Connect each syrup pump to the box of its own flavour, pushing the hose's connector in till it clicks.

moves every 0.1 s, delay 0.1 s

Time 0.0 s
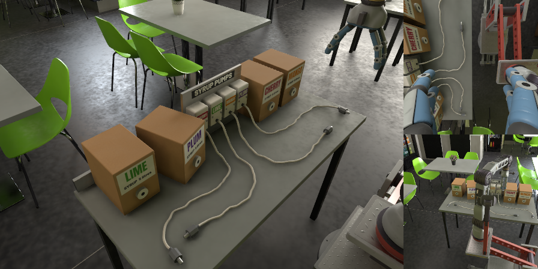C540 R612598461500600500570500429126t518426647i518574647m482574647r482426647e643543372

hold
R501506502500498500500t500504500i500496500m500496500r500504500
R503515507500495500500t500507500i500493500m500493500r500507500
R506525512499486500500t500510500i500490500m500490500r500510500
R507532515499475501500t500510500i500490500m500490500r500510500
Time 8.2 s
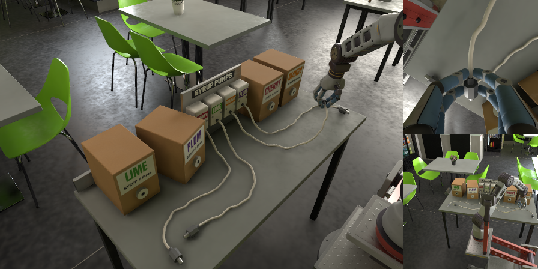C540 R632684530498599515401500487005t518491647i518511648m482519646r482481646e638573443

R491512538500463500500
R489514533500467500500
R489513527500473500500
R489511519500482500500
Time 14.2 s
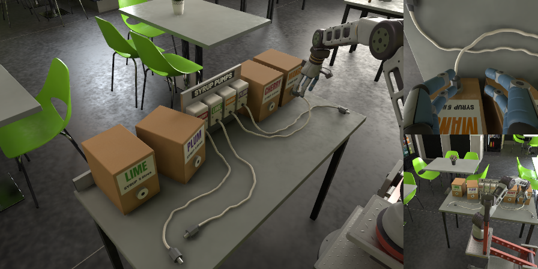C540 R609677539488599511434500425056t518464646i518536647m482536647r482464646e630577447

R461491438499484500500
R460494439499483500500
R459495439500483500500
R459496440500483500500
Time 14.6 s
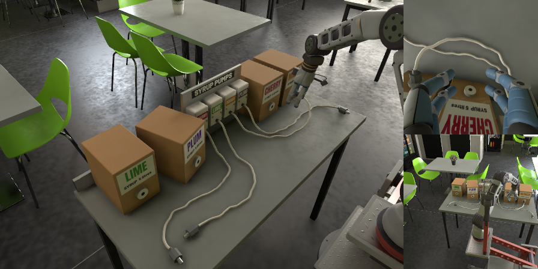C540 R593674514486599508453501412057t518464646i518536647m482536647r482464646e625565431

R458496440499483500500
R458498440499483501500
R457499440499483501500
R457499441500483501500
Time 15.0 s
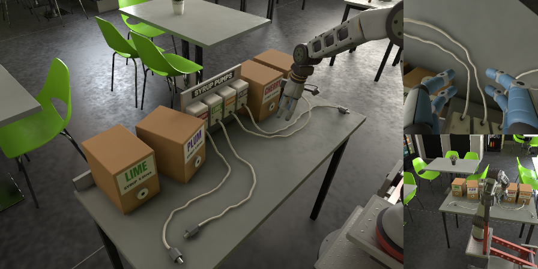C540 R575673490485599505475501403057t518464646i518536647m482536647r482464646e619558418

R457500441499483500500
R457500441499483500500
R456501441499483500500
R456501441500482501500
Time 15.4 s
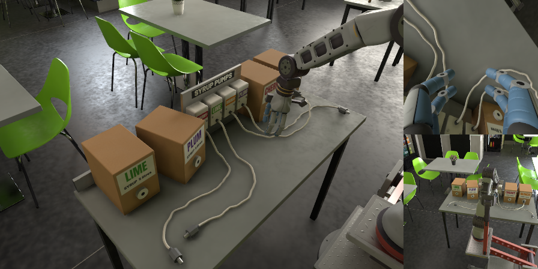C540 R557673466484599501499500400057t518464646i518536647m482536647r482464646e613554407

R456502441499483501500
R456502441499483501500
R456504441499483501500
R456504441500483501500
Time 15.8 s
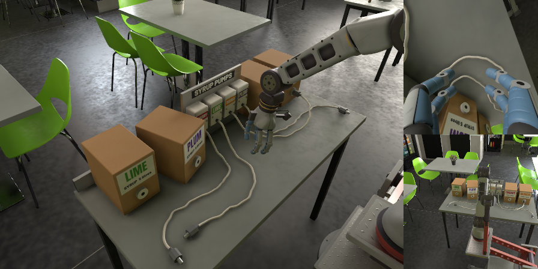C540 R539674442484599497523500403057t518464646i518536647m482536647r482464646e607554398

R456505442499483500500
R456506442499483500500
R455506442499483501500
R455507442499483501500
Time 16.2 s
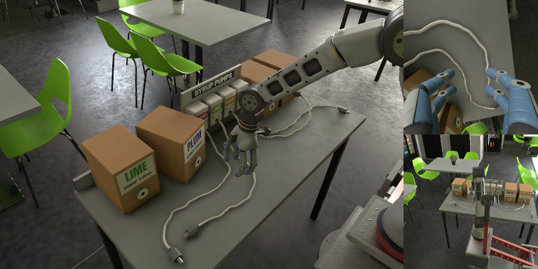C540 R521676418486599493546500411057t518464646i518536647m482536647r482464646e596556391

R455508442499483501500
R456511443499484501500
R458513445500486501500
R463515452500490501500
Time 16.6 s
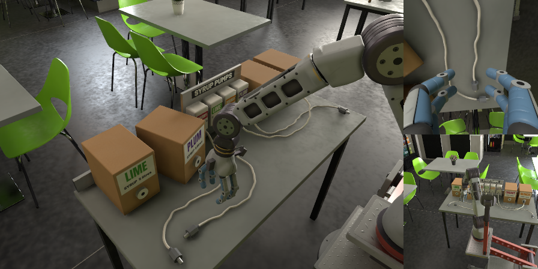C540 R502680395487599489564500423057t518464646i518536647m482536647r482464646e584562384

R470515461499494500500
R481514476
R490512487
R497506496500500501500
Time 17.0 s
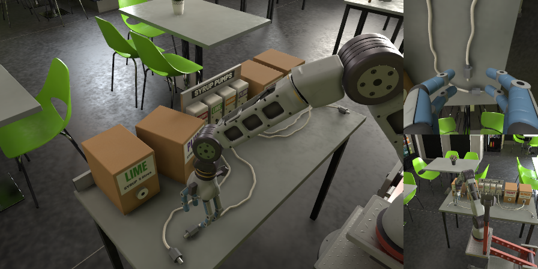C540 R493686384488599488568499427057t518464646i518536647m482536647r482464646e575568380

R499503499
hold
hold
R499511502500501500500i500499500m500499500r500501500
R497522504500502500500t500507499i500489498m500489498r500510498
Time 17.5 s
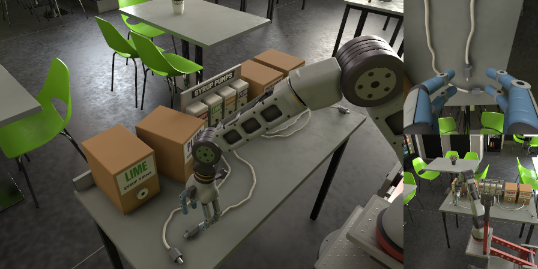C540 R493687384487598488568500427057t518464646i518536647m482536647r482464646e574569380

R496530504500503500500t500501500i500498500m500498500r500501500
R497528503t500504500i500497500m500497500r500503500
R497526500t500504501i500498501m500498501r500502501
R498522499500501500500i500495500m500495500r500504500
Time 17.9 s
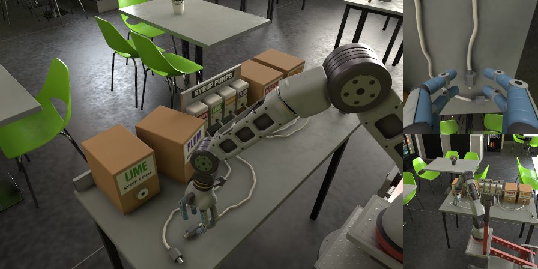C540 R492698385487599488566500425049t518467646i518532646m482531647r482468646e569575381

R498516498t500505500m500495500r500504500
R499510499t500505500i500495500m500495500r500505500
R499505500t500505500i500495500m500495500
R499503500t500505500i500495500m500495500r500504500
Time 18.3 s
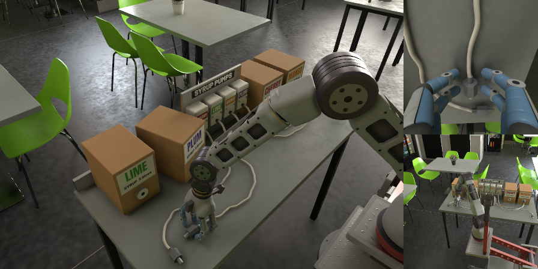C540 R491704385487599489566500425037t518474647i518526647m482526647r482473646e566577381

Rt500505500i500495500m500495500r500504500
Rt500505500i500495500m500495500r500504500
Rt500505500i500495500m500495500r500504500
Rt500505500i500495500m500498500r500504500
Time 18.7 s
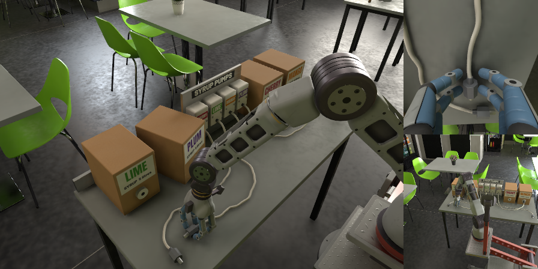C540 R491704385487599489566500425025t518480647i518521646m482521647r482477646e566578381

Rt500505500i500495500m500500499r500499500
Rt500505500i500495500r500499500
Rt500505500i500495500
Rt500505500i500495500
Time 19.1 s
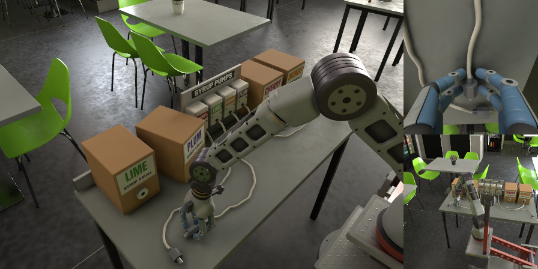C540 R491704385487599489566500425014t518485647i518515646m482521646r482476647e566578381

Rt500505500i500495500m500501500
Rt500505500i500495500
Rt500506500i500495500
Ri500494500
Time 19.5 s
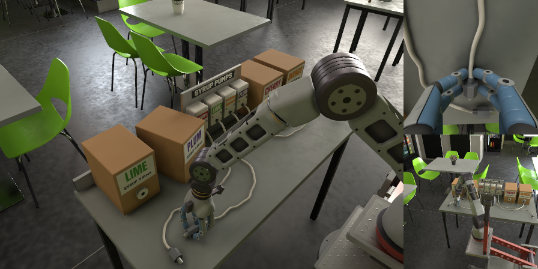C540 R491704385487599489566500425007t518489647i518512647m482522646r482476647e566577381

Rt500507499i500493499
Rt500511495i500486494m500489497r500512497
Rt500527485i500465479m500467485r500534485
Rt500538472i500451459m500452468r500549468
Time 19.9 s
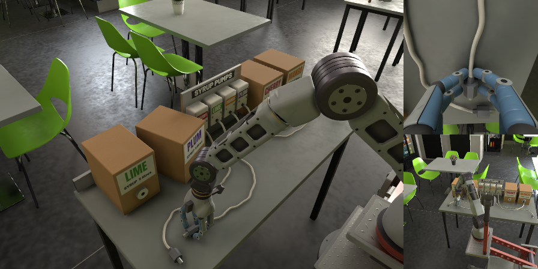C540 R491704385487599489566500425005t519490648i518511648m482520646r482479646e566577381

Rt500541469i500448453m500450463r500551463
R501500500i500448454r500550464
R501491500m500450464
R500479500t500538472i500450458m500453467r500547468
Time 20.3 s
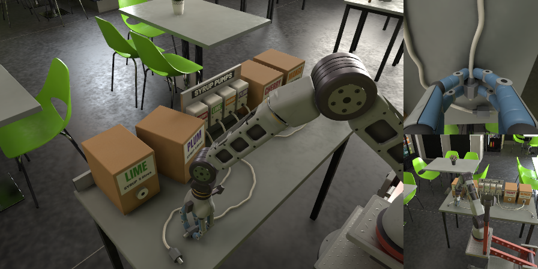C540 R491704385487599489566500425004t519492647i518511647m482519645r482481645e566577381

R499467500t500533478i500455467m500459475r500540476
R499464500t500527484i500462476m500466483r500533483
R500476500t500522488i500470483m500474489r500525489
R500491500t500526485i500465478m500469485r500530485
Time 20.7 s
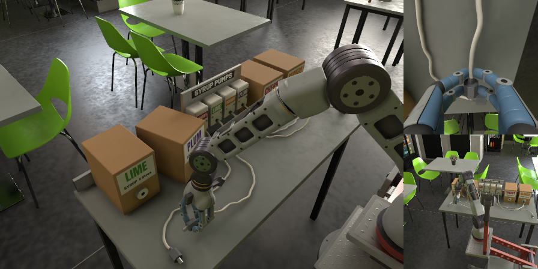C540 R491692385487598489566500425004t519491647i518511647m482519646r482481646e572571380

Rt500529482i500460473m500464480r500535481
Rt500533479i500456469m500459476r500540477
R499499500t500537473i500451460m500453468r500546469
R498493500500504500500t500540470i500448454m500450463r500549464
R496488499500509500500
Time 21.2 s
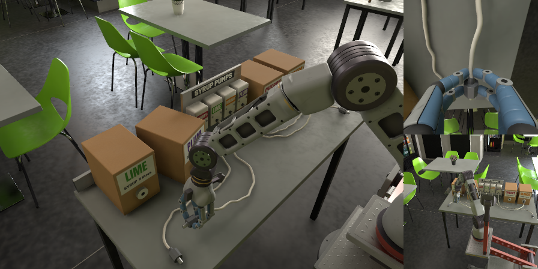C540 R491690385487599489564500423004t519492647i518511647m482519646r482481645e572571380

R490484499500518500500i500448455m500450464
R483486499500526500500
R478490500500532500500
R474495500500535500500
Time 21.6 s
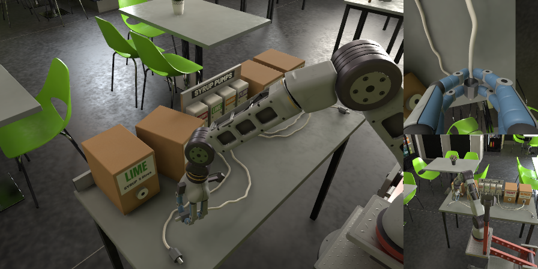C540 R485684385484599494536500407004t519492647i518511647m482519646r482481645e572571378

R473499502500536500500
R472502503500536501500
R473506505500536501500
R473508506500536500500
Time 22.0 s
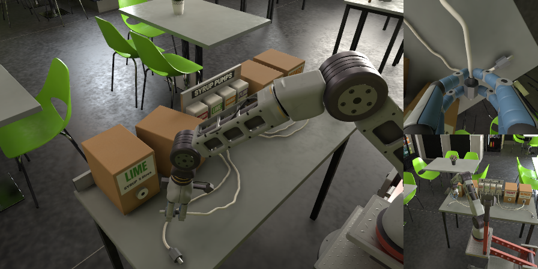C540 R473685386483598503487500401004t519492647i518511647m482519646r482481645e566577377

R474509508500536500500
R476510509500535501500
R480510509500531501500
R484509509500525500500
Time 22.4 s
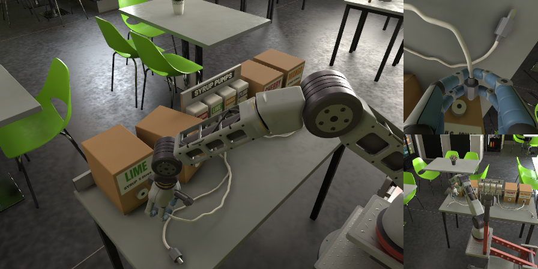C540 R464689390486598510443500418004t519492647i518511647m482519646r482481645e558587376

R488508509500517500500
R492507508500509501500
R496504505
R498501501500501500500
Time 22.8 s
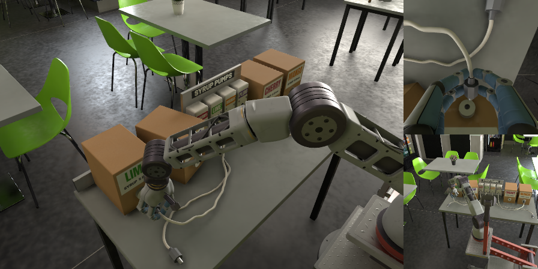C540 R460692394487598513430500428004t519492647i518511647m482519646r482481645e554592377

hold
hold
hold
R499501505499501500500
R497501510
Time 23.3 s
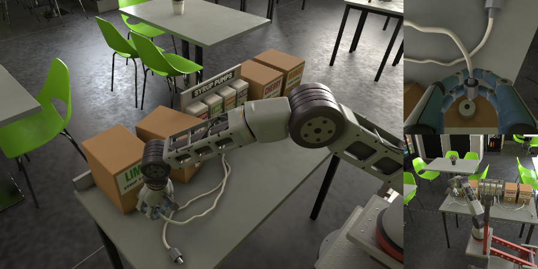C540 R460692393487598513430500428004t519492647i518511647m482519646r482481645e554593377

R495501513499501499500
R495501510
R494501510
R493500509
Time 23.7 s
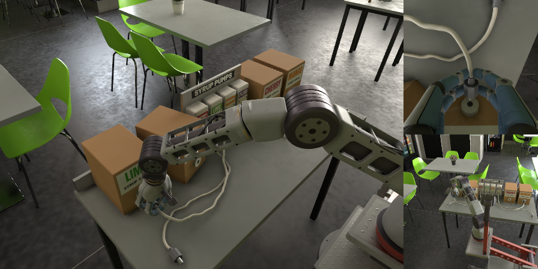C540 R458692398488599512430500429004t519492647i518511647m482519646r482481645e552596380

R493500509
R493500507
R493500507
R493500506
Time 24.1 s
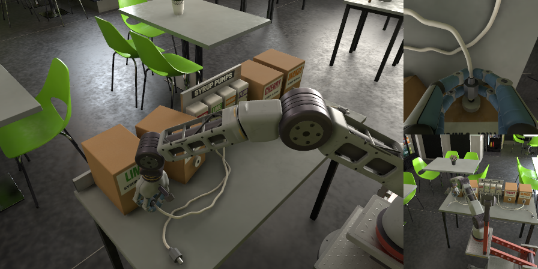C540 R456692402488599512430500429004t519492647i518511647m482519646r482481645e551599382

R496500504
hold
hold
R496500505
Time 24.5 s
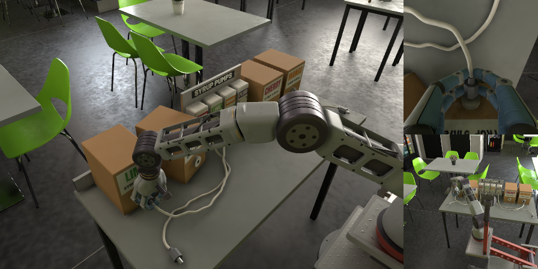C540 R454692402488599511430500429004t519492647i518511647m482519646r482481645e550600382

R493500508
R491500510
R491500510r500548465
R492500509
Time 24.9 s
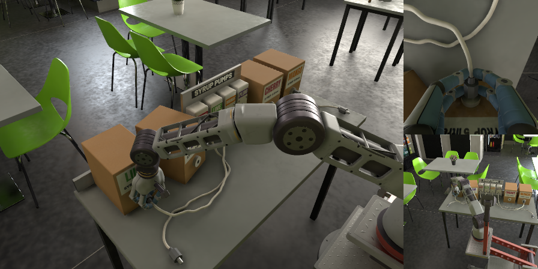C540 R452692405489599511430500429004t519492647i518511647m482519646r482481645e549604383

hold
hold
R498500501
R501500499
R502500499
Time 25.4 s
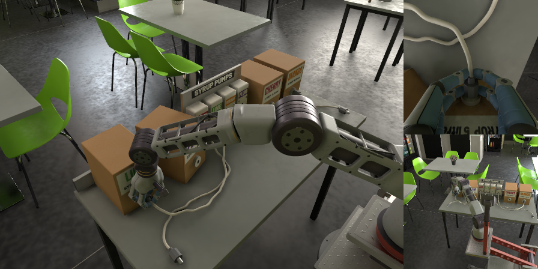C540 R452692405488599511430500429004t519492647i518511647m482519646r482481645e549603383

hold
R501500500
hold
Rt500539471i500449456m500450465r500548466
Rt500528481i500460471m500460477r500538478
Rt500504495i500488492m500484494r500515495
Rt500486499i500511499m500503500r500496501
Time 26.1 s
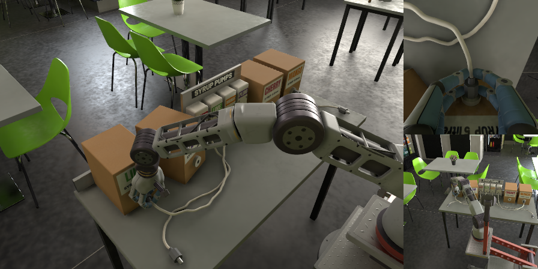C540 R453692405488599512430500429004t519491647i518511647m482519646r482481645e549603383

Rt500483500i500516500m500506501r500493501
Rt500483501i500519501m500506501r500493501
Rt500492501i500511501m500505501r500494501
Rt500499500i500503500m500502500r500498500
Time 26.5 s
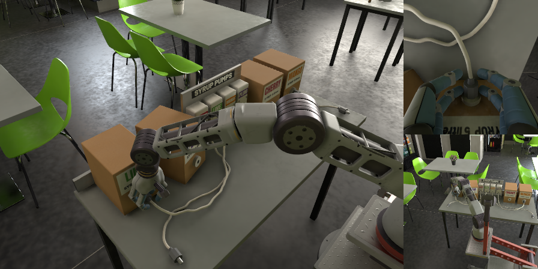C540 R453692404488599512430500429036t519474647i518525646m482525647r482475647e549602383

hold
Ri500498500m500499500r500501500
Rt500501500r500501500
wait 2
R502490498t500498500i500502500m500502500r500498500
R505480495500502500500t500494500i500506500m500506500r500495500
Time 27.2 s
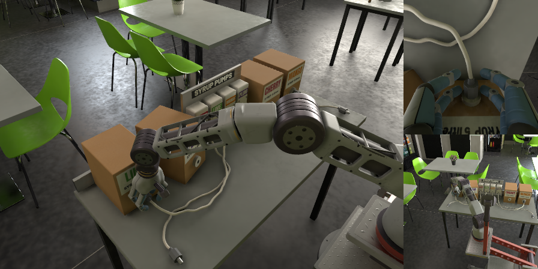C540 R453692404488599512430500429035t519475646i518525646m482525647r482474647e549602383

R509470490500510500500t500491500i500509500m500509500r500491500
R512469486500520500500t500491500i500509500m500509500r500491500
R511473484500530500500
R509481486500536500500i500504500
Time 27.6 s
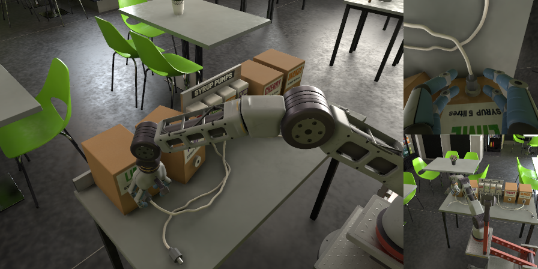C540 R457680400490599514418500443052t519466646i518534646m482534647r482466647e553594379

R508488486500539499500m500502500
R508490485500539500500
R508493484500540500500
R507493484500540500500
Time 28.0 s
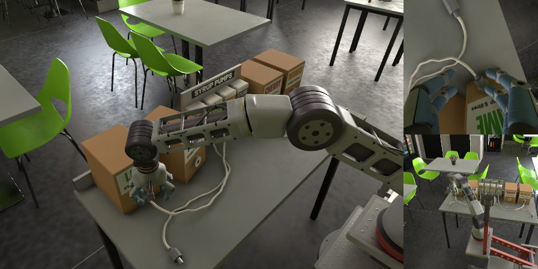C540 R460675394499599517400500494056t519464646i518536646m482536647r482464647e553594376

R507494482500540500500
R507495483500540500500
R508497482500540500500
R507499482499540500500
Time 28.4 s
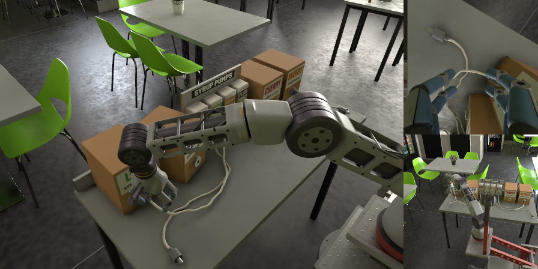C540 R463673387508599515412499548056t519464646i518536646m482536647r482464647e551597373

R507501481499540500500
R507501483500540499500
R507503482500540499500
R507504482500540500500
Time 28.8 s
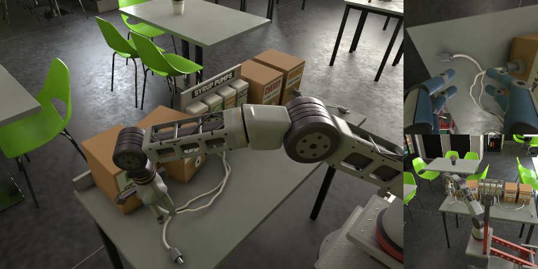C540 R466673379515598509452500588056t519464646i518536646m482536647r482464647e550598371

R507506483500540500500
R506507483500540500500
R505509484499540500500
R505510484499540500500
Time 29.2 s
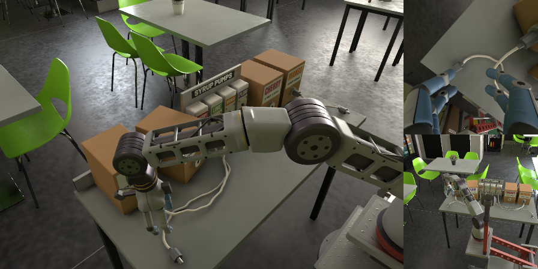C540 R469676372517599500506499600056t519464646i518536646m482536647r482464647e551597370

R505512486500540500500
R505514487500539500500
R504514490500535500500
R503514493500529500500
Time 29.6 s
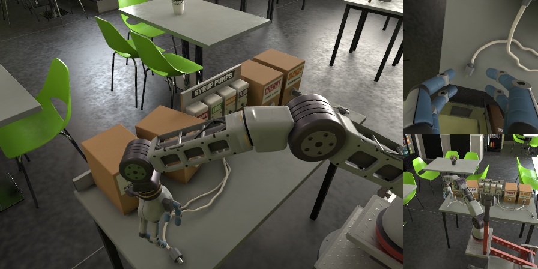C540 R471681366514599490557500582056t519464646i518536646m482536647r482464647e553594370

R502514496500519500500
R501513498500510500500
R500508499
hold
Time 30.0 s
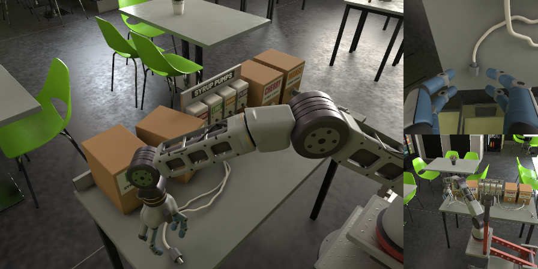C540 R471686364512599487575500566056t519464646i518536646m482536647r482464647e553594370

R500500500
hold
R500502501t500502500i500498500m500498500r500502500
R502511503500501500500t500503500i500496500m500496500r500504500
R504521505500503500500t500510498i500485497m500485497r500515497
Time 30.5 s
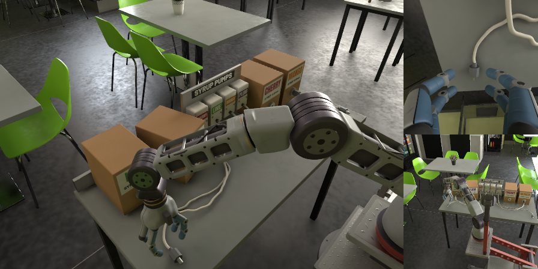C540 R471687365512599487575500566055t519465647i518536646m482536647r482465647e553594371

R505528506t500502500i500498500m500498500r500502500
R504528505500502500500t500503500i500498500m500498500r500502500
R503525502t500503500i500497500m500496500r500504500
R503521500t500511498i500484497m500484496r500516496
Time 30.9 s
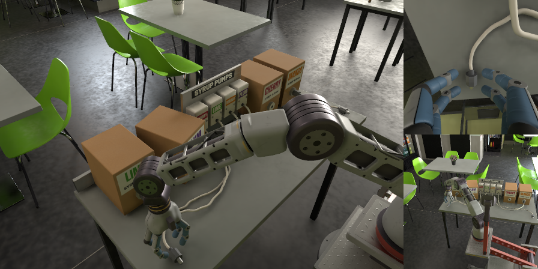C540 R473698366511598487577500563044t519470646i518530646m482530646r482471646e551597372

R502516498t500501501i500499501m500498501r500502501
R502511499t500501501i500499501m500500501r500500501
R501506499t500502501i500501502r500495502
R500503500i500497501
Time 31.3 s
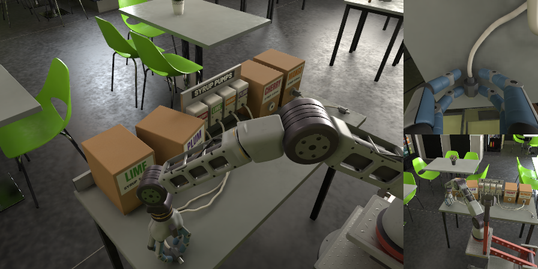C540 R474704366511598487577500563034t519474646i518524646m482524646r482476646e550599371

Rt500505500i500496500
Rt500504500i500495500
Rt500504500i500495500
Rt500504500i500495500
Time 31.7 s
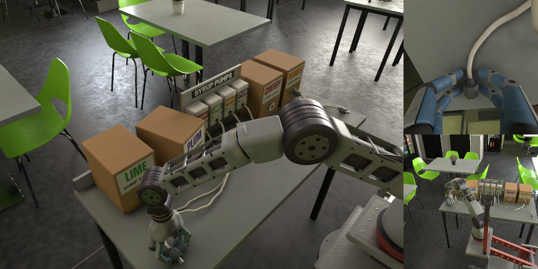C540 R474704366511598487577500563024t519480646i518520646m482524646r482476646e550599371

Rt500504500i500495500
Rt500504500i500495500
Rt500504500i500495500
Rt500504500i500495500
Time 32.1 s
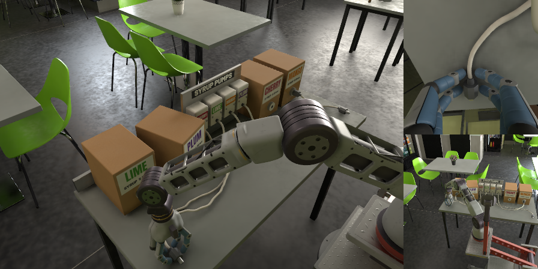C540 R474704366511599487577500563013t519485646i518514647m482524646r482476646e550599371

Rt500504500i500495500
Rt500504500i500495500
Rt500504500i500495500
Rt500505500i500494500
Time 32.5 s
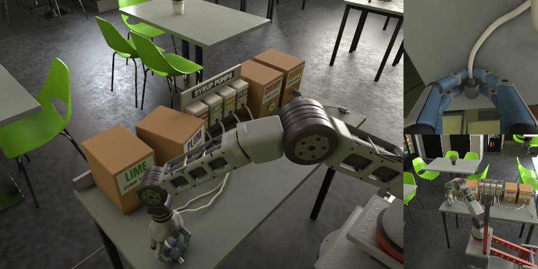C540 R474704366511599487577500563007t519488647i518511647m482524646r482476646e550599371

Rt500506499i500493499
Rt500505498i500494497m500497499r500503499
Rt500520489i500472484m500474490r500526490
Rt500533478i500455466m500456475r500544475
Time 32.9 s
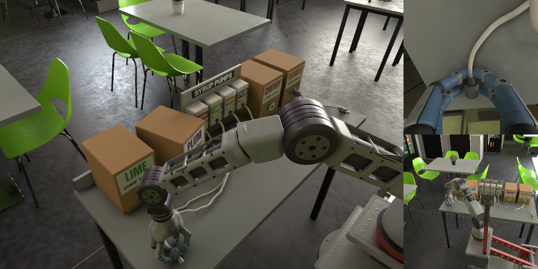C540 R474704366511599487577500563006t519489648i518510648m482523646r482477646e550599371

Rt500539471i500448453m500450465r500549466
Rt500537475i500450459m500454470r500545471
Rt500531480i500456468m500461478r500538479
Rt500529482i500458471m500463480r500535481
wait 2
R500490500
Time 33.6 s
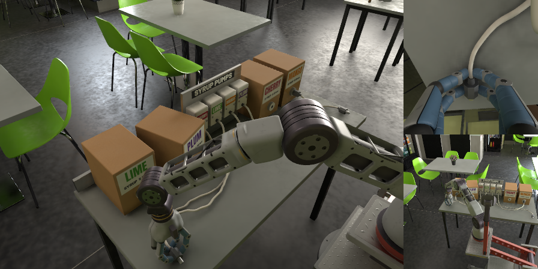C540 R474704366511599487577500563004t519490647i518510647m482520645r482481645e550599371

R500478500
R500466500t500527484i500461474m500466483r500532484
R500465500t500521489i500469482m500475489r500524490
R500476500t500520490i500470483m500476490r500523491
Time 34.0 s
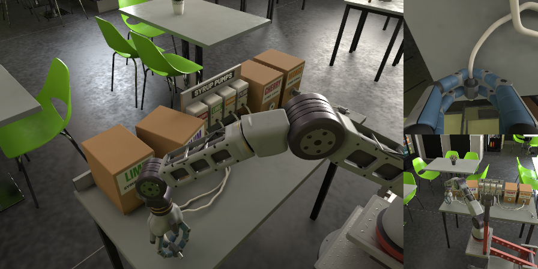C540 R474693366511599487577500563004t519490647i518510647m482520645r482481645e553593371

hold
R500500500t500525486i500465478m500470486r500529486
Rt500528483i500460473m500465482r500534482
R500498500t500533478i500454465m500459475r500540475
R502491503t500536475i500451460m500455471r500544471
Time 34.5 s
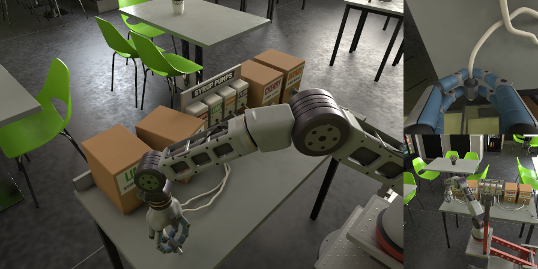C540 R474690366511598487577500563004t519490647i518510647m482520645r482481645e554593371

R507482508500497500500t500539472i500448454m500452466r500547467
R518474521500491500500
R529471533500484500500
R537474542500476500500
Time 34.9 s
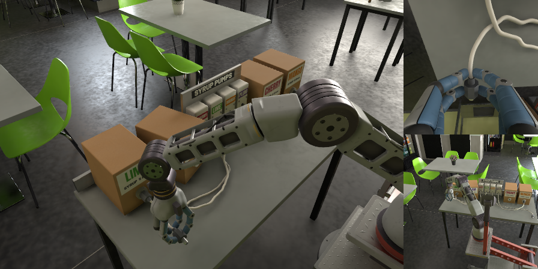C540 R481681373512598488570500572004t519490647i518510647m482520645r482482645e560584375

R540480546500470500500
R541486548500468500500
R541487548501467500500
R541490548501467499500
